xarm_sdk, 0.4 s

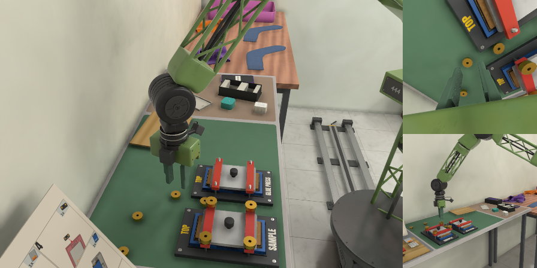R 971 45 868, -1 4 -100, -67 74 4, 34. Base. Camera 1140 674 1470, -29 -77 -57, -94 34 0
arm.set_servo_cartesian([970.7, 45.5, 867.8, 177.8, 1.4, -138.1])
arm.set_gripper_position(275)
base.move(0.0, 0.0, 0.0)

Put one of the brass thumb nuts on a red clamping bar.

arm.set_servo_cartesian([976.1, 43.5, 847.5, 179.9, 0.1, -133.4])
base.move(-0.2, -0.2, 0.0)
